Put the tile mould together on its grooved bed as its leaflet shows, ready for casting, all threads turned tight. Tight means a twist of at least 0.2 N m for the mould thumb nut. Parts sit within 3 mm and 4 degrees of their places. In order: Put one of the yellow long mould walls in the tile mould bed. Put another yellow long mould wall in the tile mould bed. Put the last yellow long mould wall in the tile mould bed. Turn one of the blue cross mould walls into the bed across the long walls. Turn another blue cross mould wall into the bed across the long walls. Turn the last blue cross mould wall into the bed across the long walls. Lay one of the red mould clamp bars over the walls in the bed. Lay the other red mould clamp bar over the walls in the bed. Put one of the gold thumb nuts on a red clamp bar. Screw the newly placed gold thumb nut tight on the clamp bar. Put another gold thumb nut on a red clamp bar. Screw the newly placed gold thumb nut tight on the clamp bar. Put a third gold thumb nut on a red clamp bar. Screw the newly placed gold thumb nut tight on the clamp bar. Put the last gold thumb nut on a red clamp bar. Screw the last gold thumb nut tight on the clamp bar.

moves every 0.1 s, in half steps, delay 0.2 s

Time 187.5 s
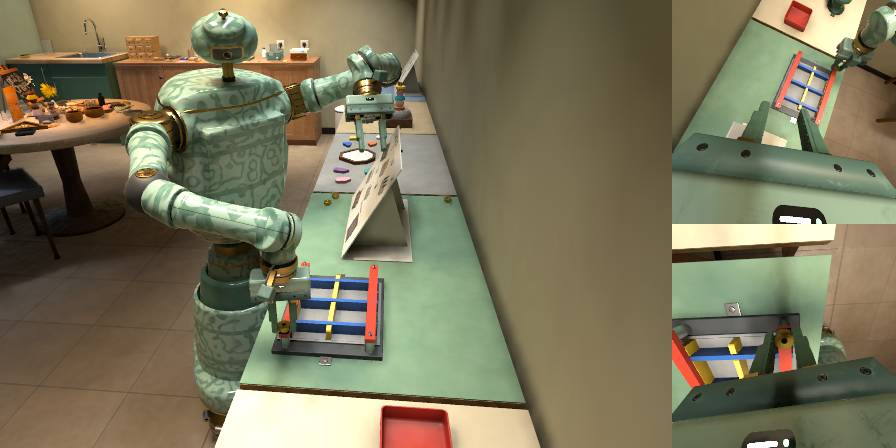C527 R471648432499600499400499502025e406584462 L520580509506577437400500491041e537550613

R500498508502608499500e498520501
R500498508502608501500e499518504
R500498508500606500500e501516502
R500498506500606500500
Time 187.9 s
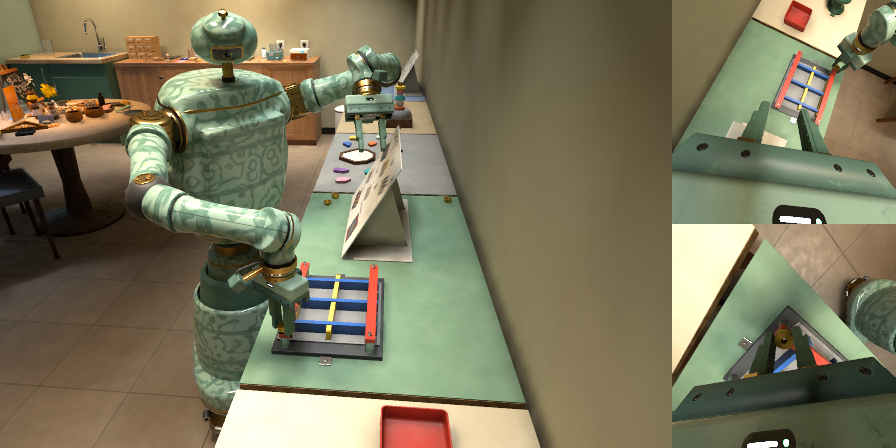C527 R471648432498600499432500573025e406587463 L520580509506577437400500491041e537550613

R502498507501608498500
R502498507501604498500
R503498505501586498500
R501498504501564498500
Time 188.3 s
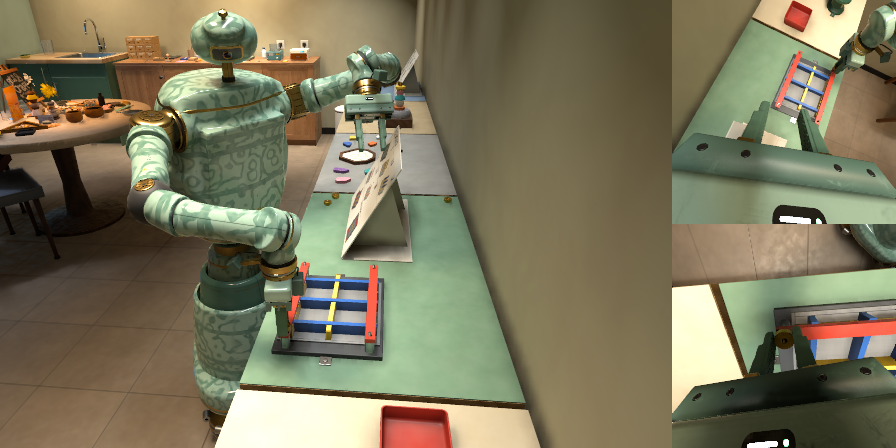C527 R471648433498600499505501600025e406590463 L520580510506577437400500491041e537550613

R501498504501536498500
hold
hold
R501498502500486500510
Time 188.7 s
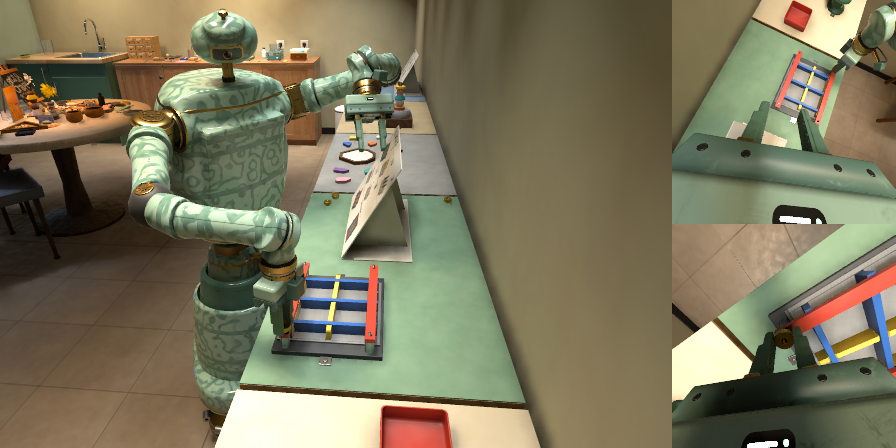C527 R471648433498600499542501591025e406592464 L520580510506577437400500491041e537550613

R501498502500464500500
R501498502502434501500
R499498502502408501500
R499500502501396498500
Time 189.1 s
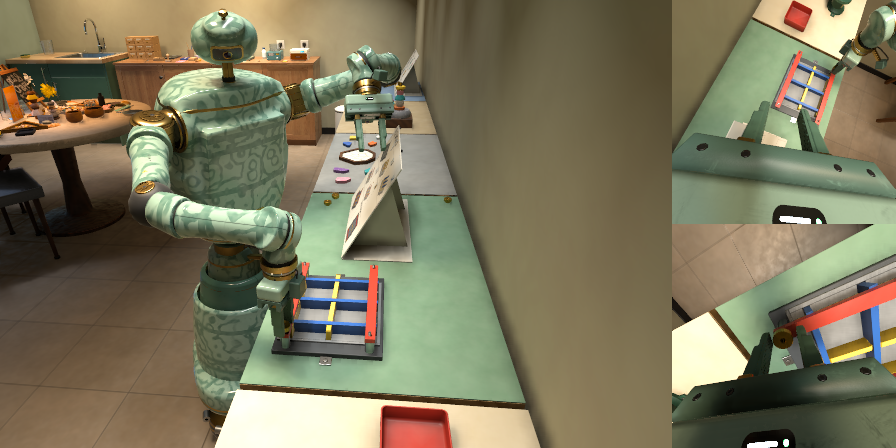C527 R471648433498600499523501597035e406591464 L520580510506577437400500491041e537550613

R500498500501394498500
R500498500500396500500
R499498502500396500500
R499498502500394500500
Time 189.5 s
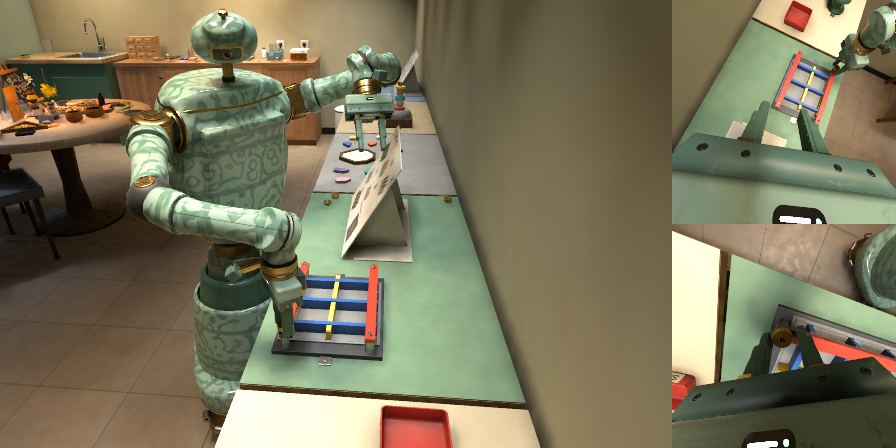C527 R471648433499600500448499585035e406589463 L520580510506577437400500491041e537550613

R498500499500394500500
R500498500500394500500
R499498502500394500500
R499498502501394498500
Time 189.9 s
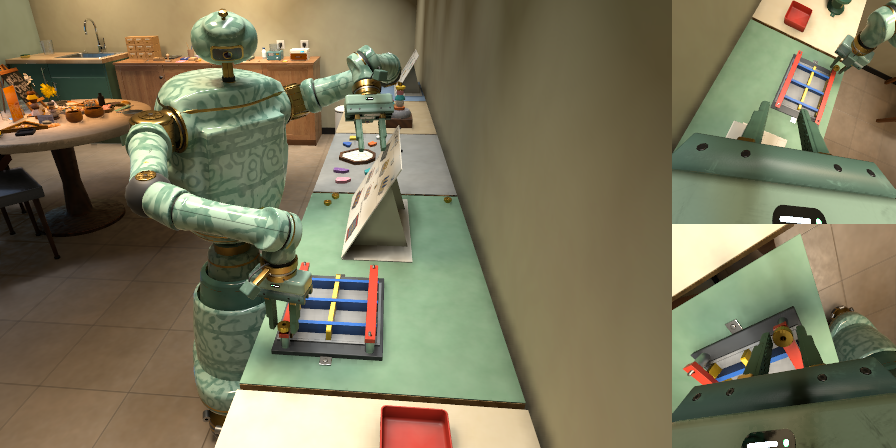C527 R471648433498600500402498521035e406586463 L520580510506577437400500491041e537550613

R498498499501394498500
R500498500500394500500
R499498502500394500500
R499500502500394500500
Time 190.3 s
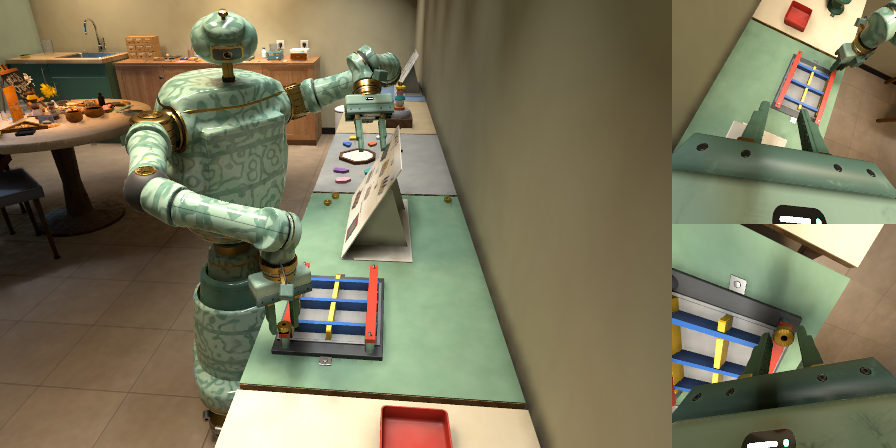C527 R471648433499600500417499444035e406583462 L520580510506577437400500491041e537550613

R500498500500396500500
R500498500500394500500
R499500502500394500500
R499498502502394501500
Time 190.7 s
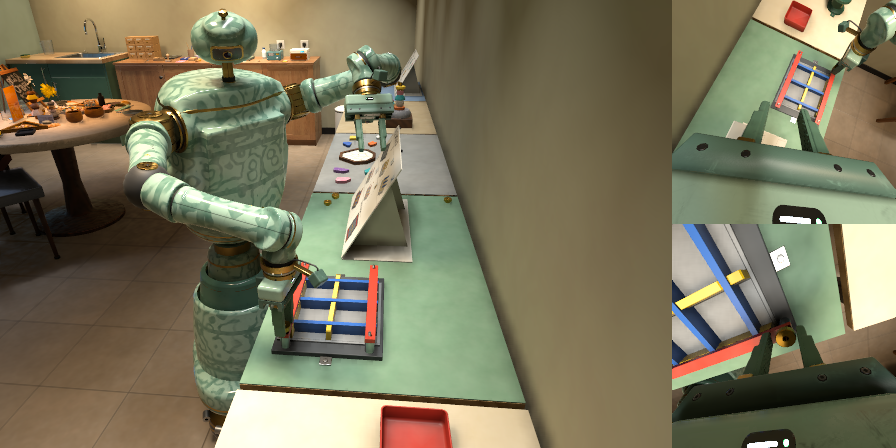C527 R471648433499600499484499401035e407581462 L520580510506577437400500491041e537550613

R498498499502394501500
R498498499500394500500
R499498502501398498500
R499498502500414500500
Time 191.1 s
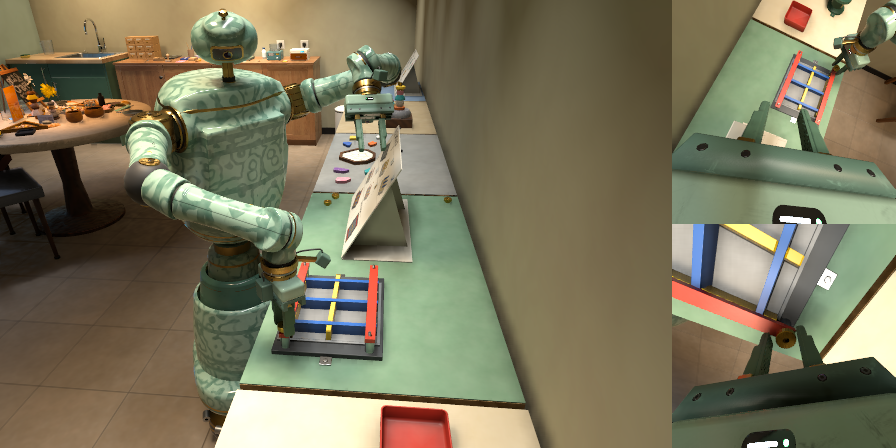C527 R471648433498600500561501420035e407579462 L520580510506577437400500491041e537550613

R500500500500436500500
R500500500500466500500
R498498499500490500500
R498498501
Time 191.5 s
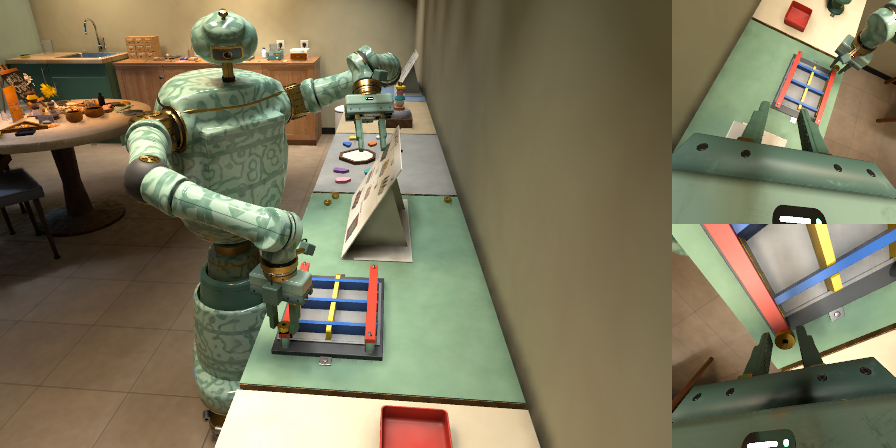C527 R471648433499600499594501467035e407578462 L520580510506577437400500491041e537550613

hold
R499498502500504500465
R500498500500524500500
R498498501502550501500
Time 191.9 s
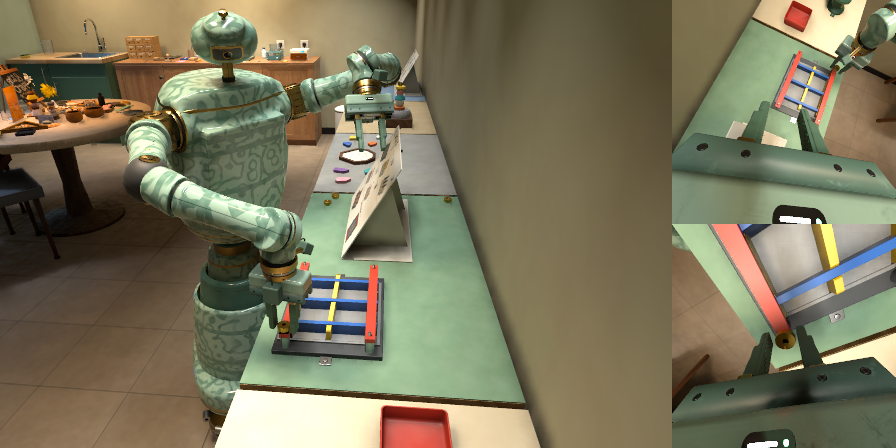C527 R471648433499600499595501468035e407577462 L520580510506577437400500491041e537550613

R498498501500576500500
R498498501500596500500
R496498501500604500500e496514499
R495498503500606500500
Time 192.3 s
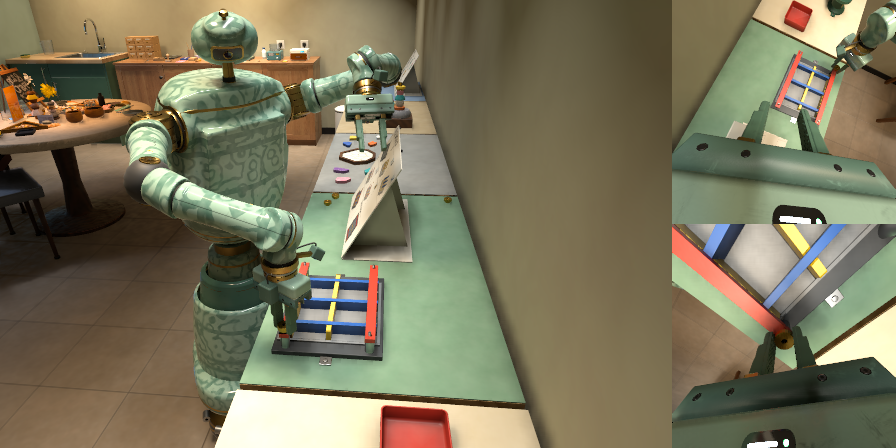C527 R472648433499600499572500431024e407578462 L520580510506577437400500491041e537550613

R495498503500606500500
R495498505500606500500
R495498505499606502500
R494498507501606502500
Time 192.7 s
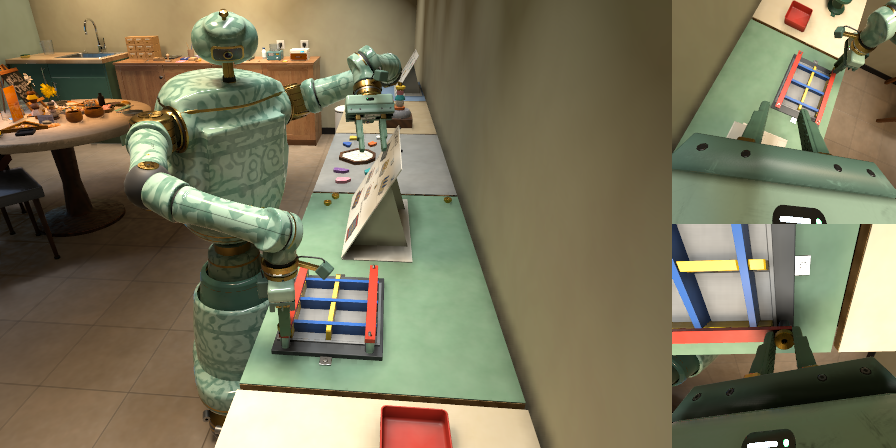C527 R472648432499600499501499400024e407581462 L520580509506577437400500491041e537550613

R494498507502606501500
R494498509502606501500
R495498509502606501500
R495498509502606501500
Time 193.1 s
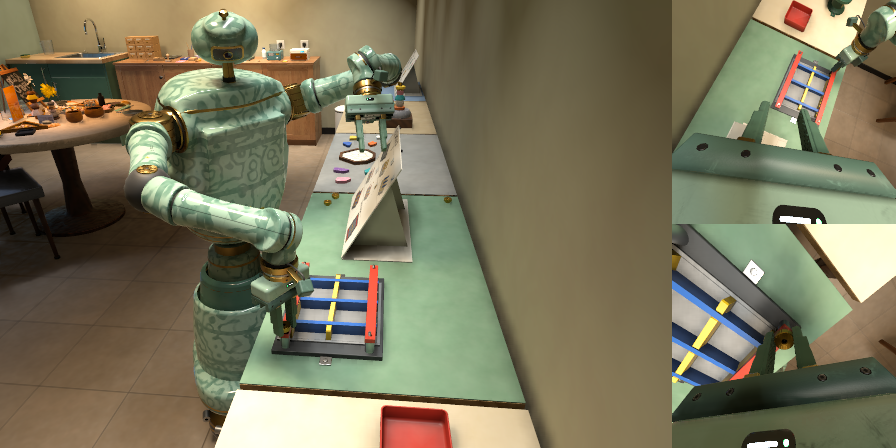C527 R472648432499600499429499430024e406582462 L520580509506577437400500491041e537550613

R495498509502606501500
R497498510502604501500
R497498510502604501500
R499498510502606501500
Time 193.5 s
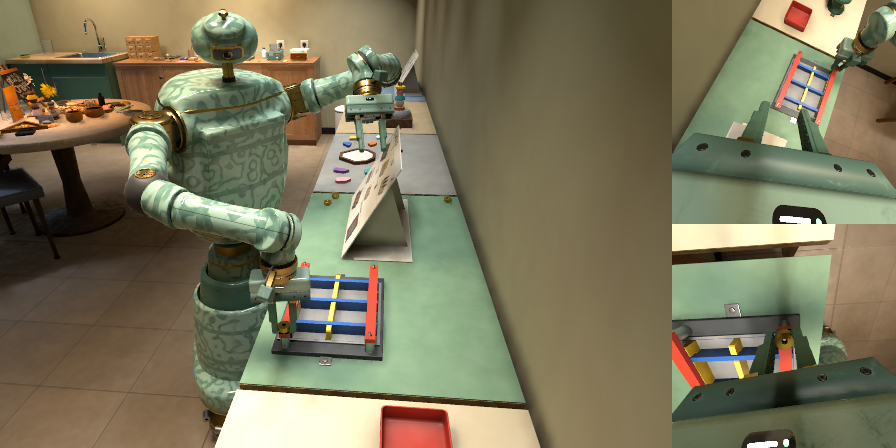C527 R471648432499600498400499503024e406584462 L520580509506577437400500491041e537550613

R499498510502606499500
R499498510502600499500
R500498508502576501500
R499498502500472500500
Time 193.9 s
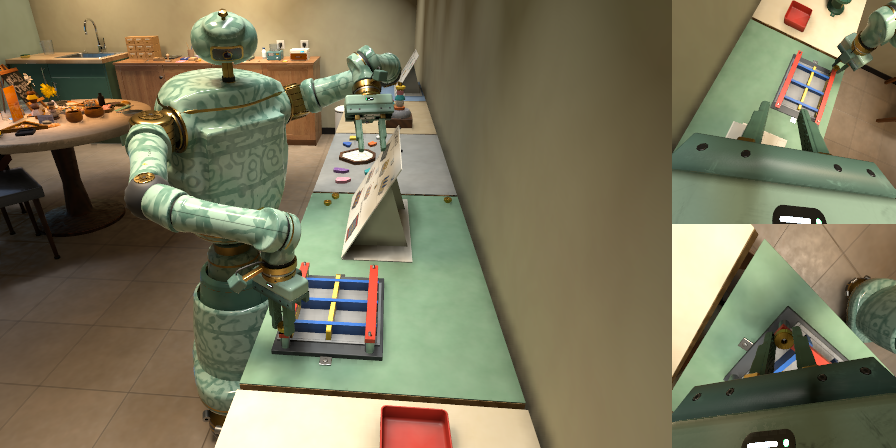C527 R471648432499600499431500573025e406587463 L520580509506577437400500491041e537550613

hold
hold
hold
hold
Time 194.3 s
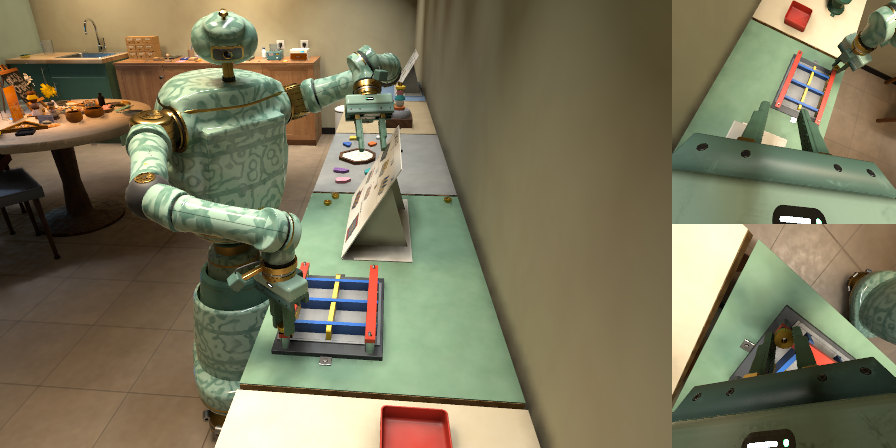C527 R471648432499600499429500571025e406587463 L520580510506577437400500491041e537550613

R498498501500514500500
R498498501500528500500
R498498501500540500500
R499498502500544500500
R499498502498534499500
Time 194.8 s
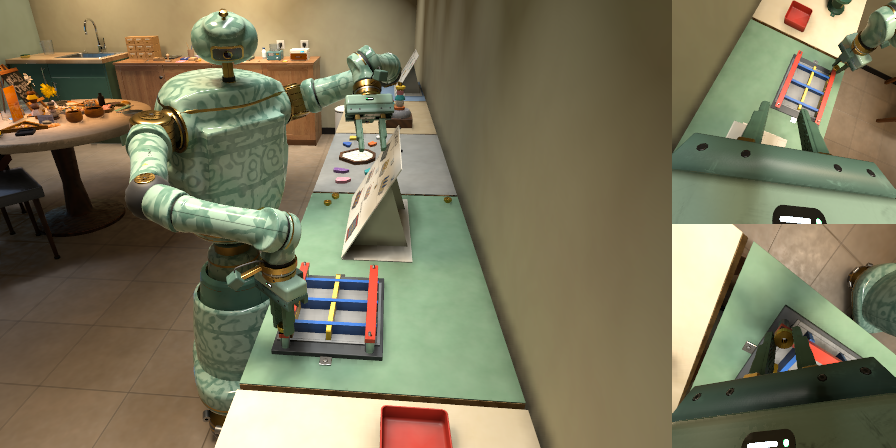C527 R471648432499600499436500577025e406587463 L520580510506577437400500491041e537550613

R500498500498524499500
R498498499500518500500
R498498499500518500500
R500498500500518500500
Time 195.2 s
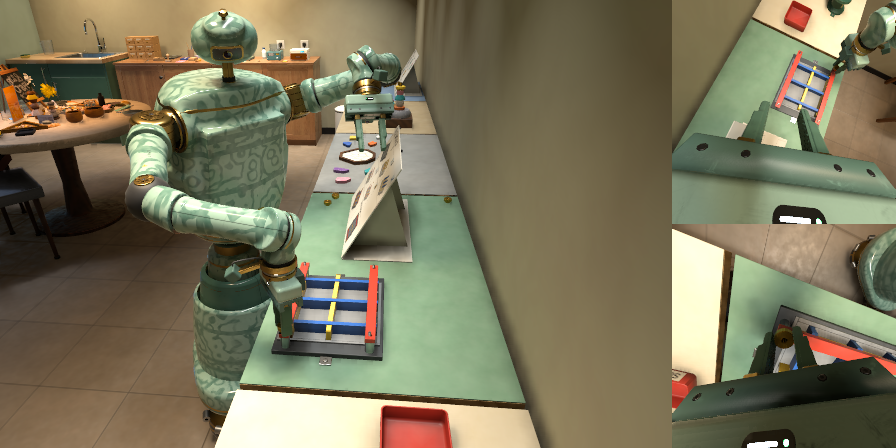C527 R471648432499600498457501590025e406588463 L520580510506577437400500491041e537550613

R500498500500518500500
R500498500501528498500
R500498500499540498500
R500498500498546499500
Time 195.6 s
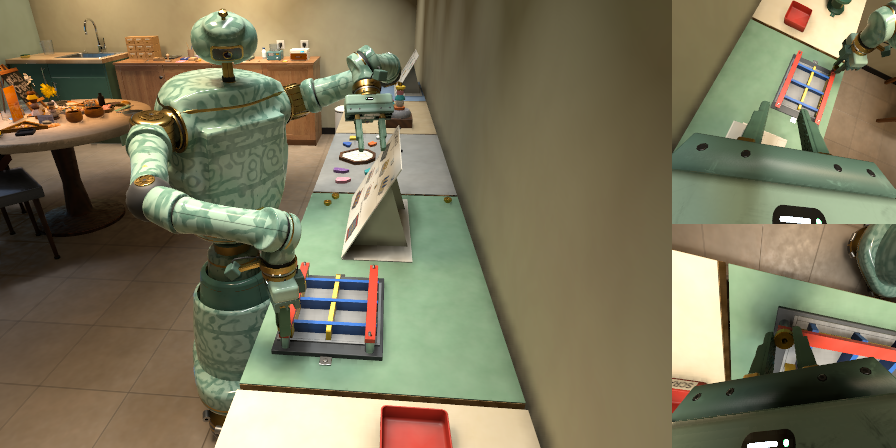C527 R471648432498600499469501595025e406588463 L520580510506577437400500491041e537550613

R500498500500546500500
R500498500500548500500
R500498500500546500500
R498498499500532500500
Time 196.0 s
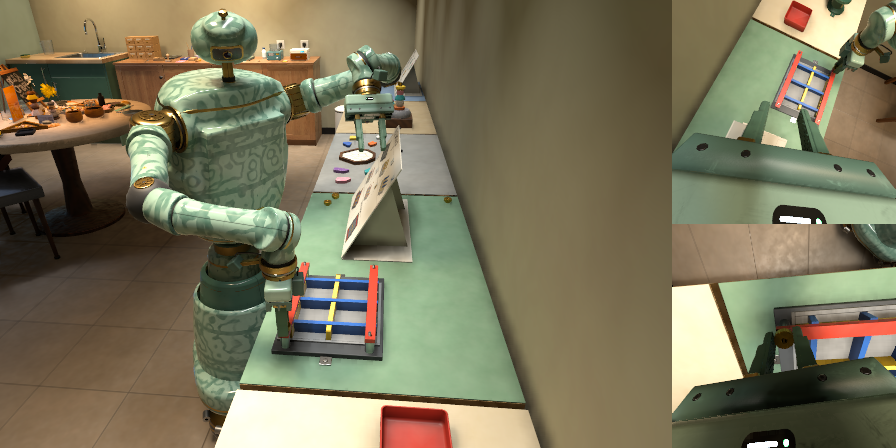C527 R471648433499600499499501600025e406589463 L520580510506577437400500491041e537550613

R498498499498520499500
R498498499498514499500
R501498498500512500500
R501498498500512500500
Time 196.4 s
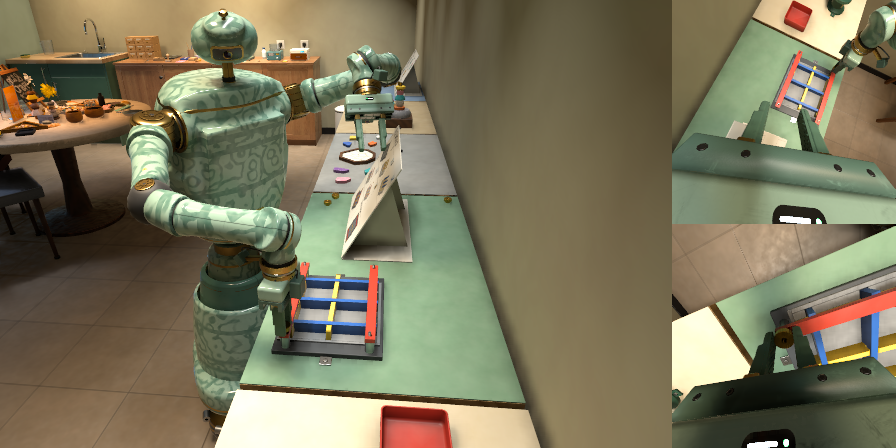C527 R471648433498600499524502597025e406590463 L520580510506577437400500491041e537550613

R499498498498510499500
R499498498498506499500
hold
hold
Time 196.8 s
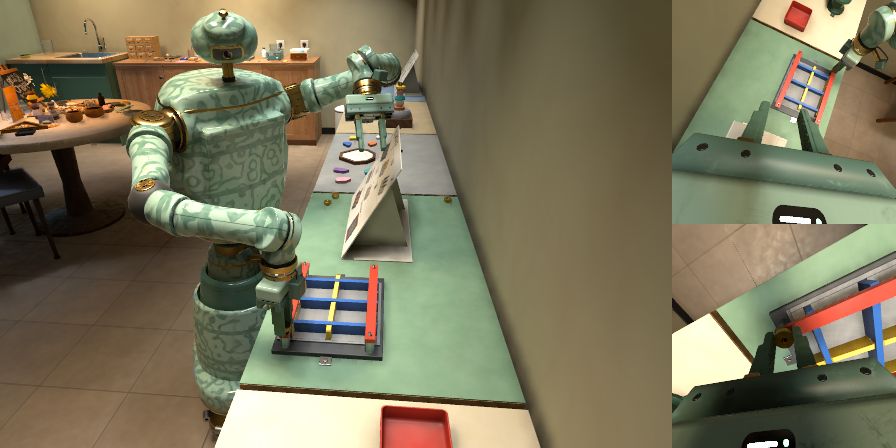C527 R471648433498600499532502595025e406590463 L520580510506577437400500491041e537550613

R499498498500500500522
R498494499
R498480506
R499468518
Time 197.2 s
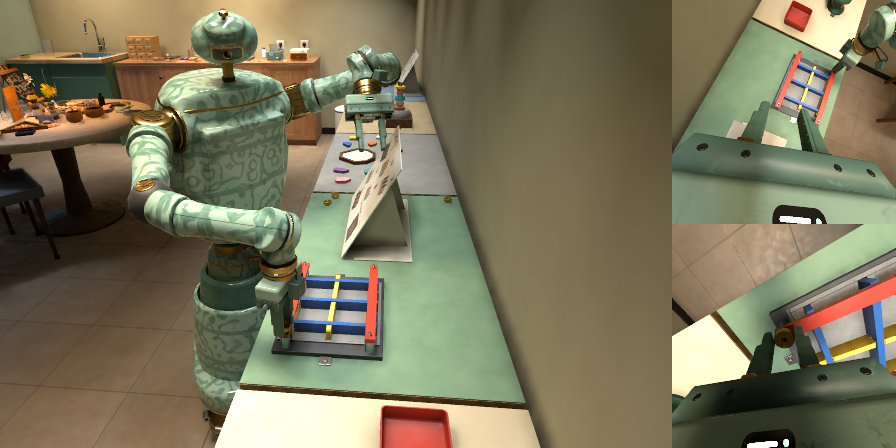C527 R471648432498600499533502594044e406590463 L520580510506577437400500491041e537550613

R501464548498492499500
R503470580500482500500
R503480596500472500500
R504488601502466501500
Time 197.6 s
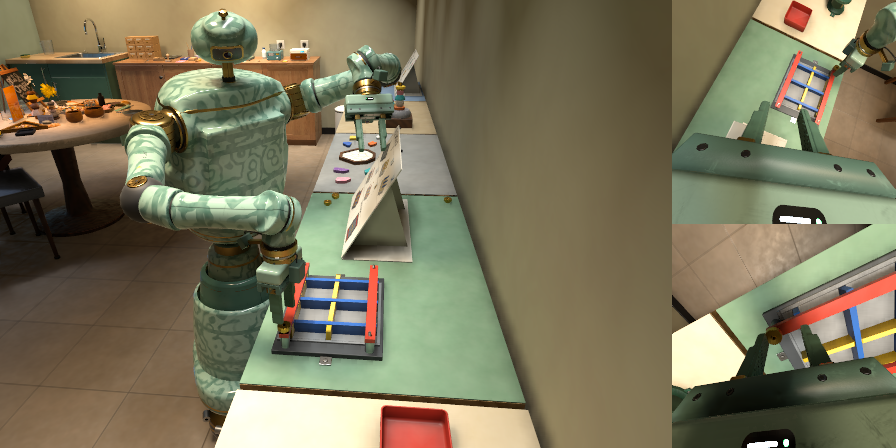C527 R471642440499600498529502596046e403588462 L520580510506577437400500491041e537550613

R504494599502464501500
R503498594502464501500
R502500592502462501500
R502500590502462501500
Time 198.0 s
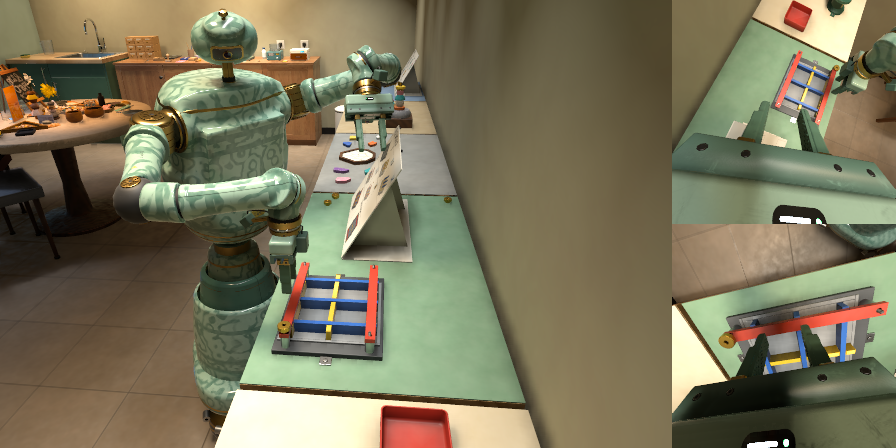C527 R472639461500600498505502600046e400588461 L520580510506577437400500491041e537550613

R503500588502464501500
R504502584502464501500
R503502582502464501500
R503500582500464500500
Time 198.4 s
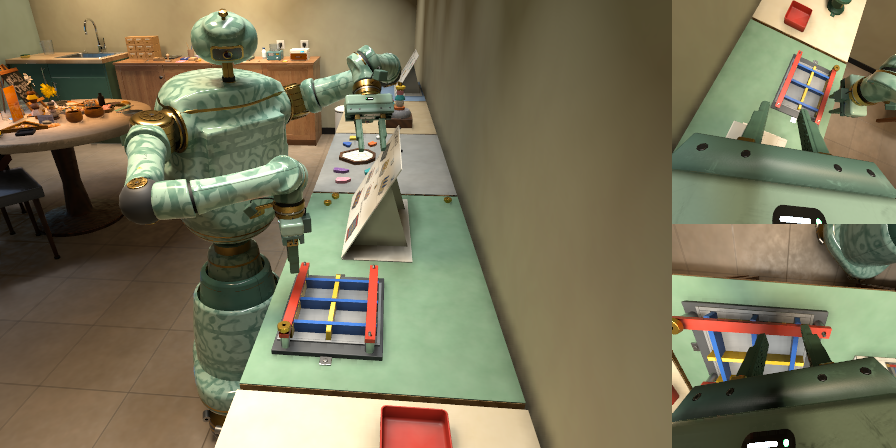C527 R473639480500600498477502597046e403589462 L520580510506577437400500491041e537550613

R503498582500464500500
R503500582502464501500
R505500582502464501500
R505498582500464500500
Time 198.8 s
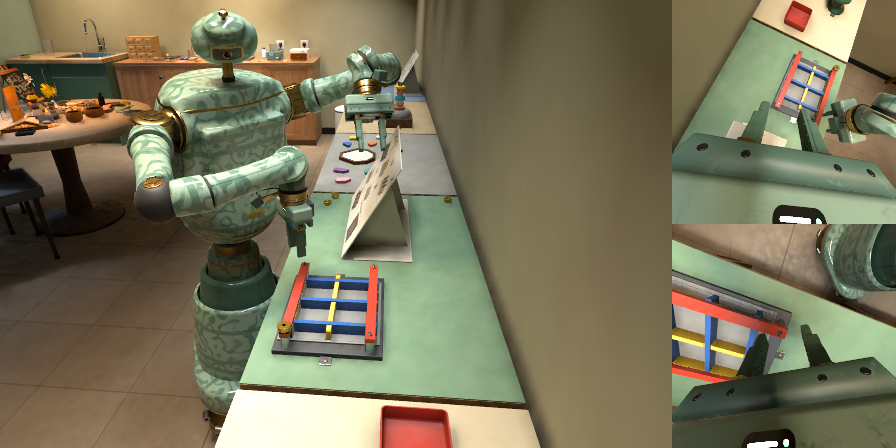C527 R474639498501600498451502587046e409590464 L520580510506577437400500491041e537550613

R502498585500464500500
R503500588502464501500
R502500590501464502500
R504500592500466500500
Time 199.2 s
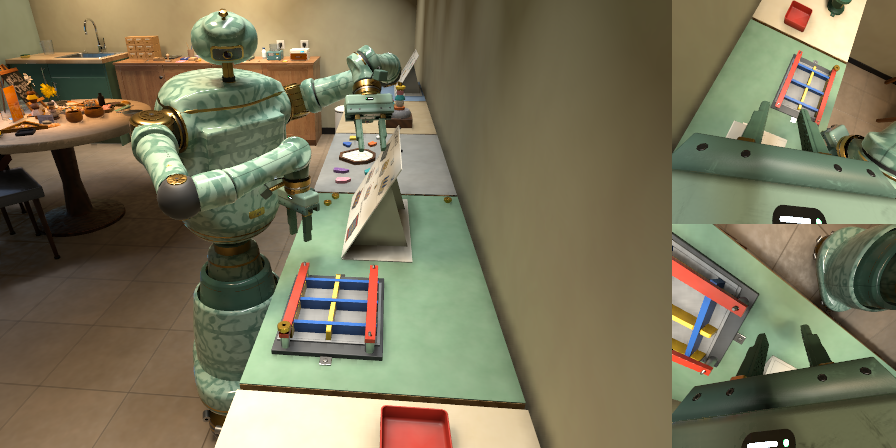C527 R475639516501600499429501571046e419590469 L520580510506577437400500491041e537550613

R504500592500468500500
R503500588502470501500
R502498569502476501500
R502500546500484500500
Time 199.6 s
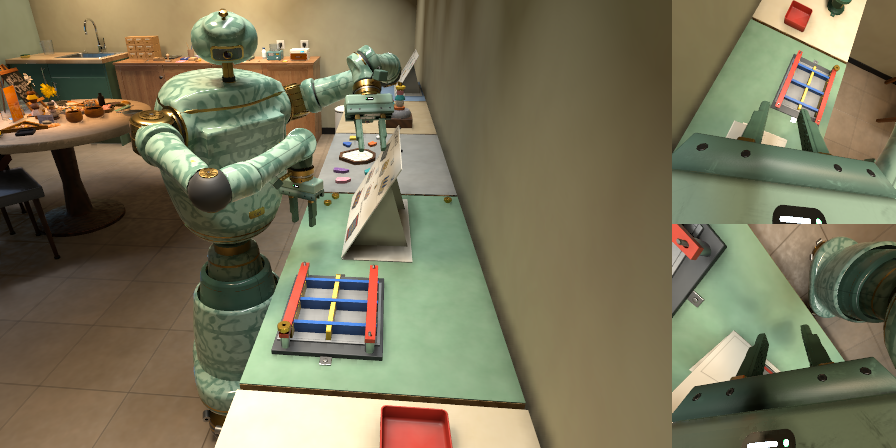C527 R476640536500600499413501550046e432590477 L520580510506577437400500491041e537550613

R500500523
hold
hold
hold
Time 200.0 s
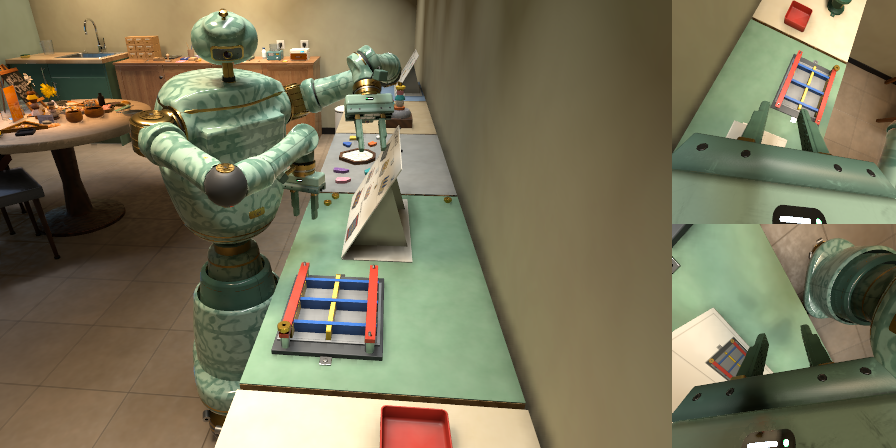C527 R476640545500600499409501541046e439590484 L520580510506577437400500491041e537550613

hold
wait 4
B500500502
B500500510
B500500520
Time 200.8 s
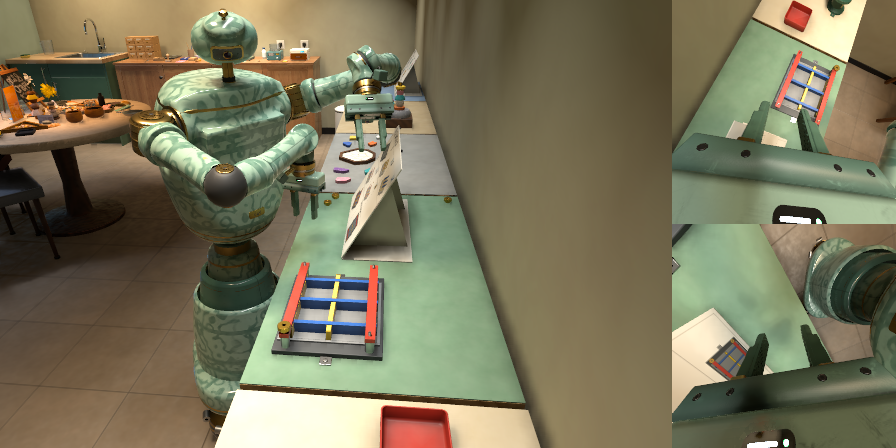C527 R476640545500600499409501541046e439590484 L520580510506577437400500491041e537550613

B500500531
B500500542
B499500550
B499500558
